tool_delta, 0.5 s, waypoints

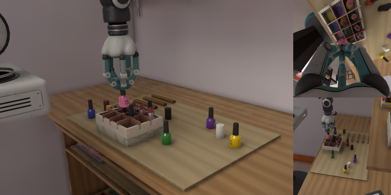R -84 227 866, 1 100 0, 75 -1 -66, 10, tips 0 -14 146, 12 -4 145, 7 10 146, -8 10 146, -13 -5 145. Base. Camera 1270, -1 30 95, 100 5 0

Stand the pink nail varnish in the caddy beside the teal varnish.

R494487502501500500490t500508495i488505493m492489492r508489492l512504492 B500500500
